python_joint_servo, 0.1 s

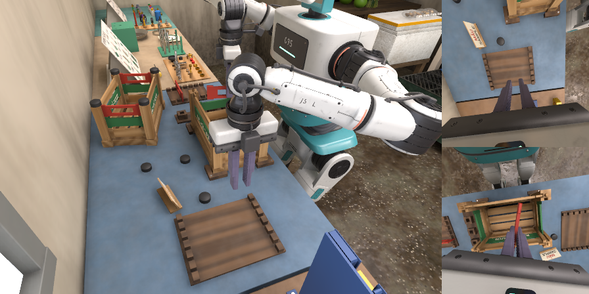R joints 117 11 -93 100 -64 88 103, 355 17 241, 0 -1 -100, 26 96 -1, 6. L joints 103 64 -88 94 96 -104 -58, 459 382 215, 0 1 -100, -100 -2 0, 20. Torso joints 341. Base. Camera 632 771 667, -24 -73 -64, -95 31 -1
right.servo_j([2.040, 0.188, -1.628, 1.744, -1.111, 1.539, 1.800])
right.gripper.move(0.006)
left.servo_j([1.798, 1.122, -1.527, 1.644, 1.682, -1.812, -1.017])
left.gripper.move(0.020)
torso.move(0.341)
base.move(0.000, 0.000, 0.000)

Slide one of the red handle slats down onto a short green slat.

right.servo_j([2.027, 0.000, -1.589, 1.552, -1.118, 1.567, 1.647])
right.gripper.move(0.000)
left.servo_j([1.798, 1.122, -1.527, 1.643, 1.683, -1.812, -1.018])
